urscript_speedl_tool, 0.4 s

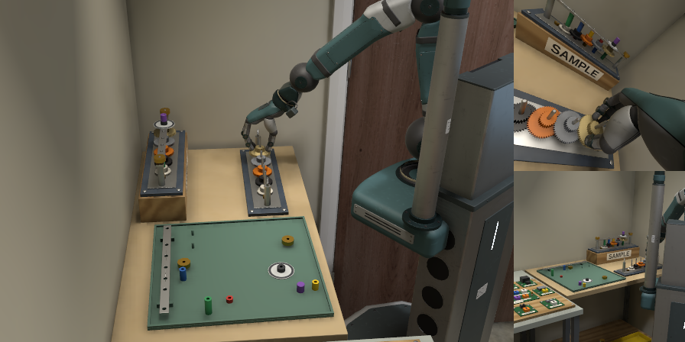R 9 771 1496, 0 100 0, -95 0 31, 29, tips 15 24 124, 24 68 125, 6 69 126. Base. Camera 1641, 0 49 87, 100 0 0

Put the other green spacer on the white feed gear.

speedl(in_tool([0.000, 0.000, -0.025, 0.00, 0.00, 0.00]), a=5)
rq_move(167)
set_thumb([0.000, 0.000, 0.000])
set_index([0.000, 0.000, 0.000])
set_middle([0.000, 0.000, 0.000])
set_base([0.000, 0.000, 0.000])
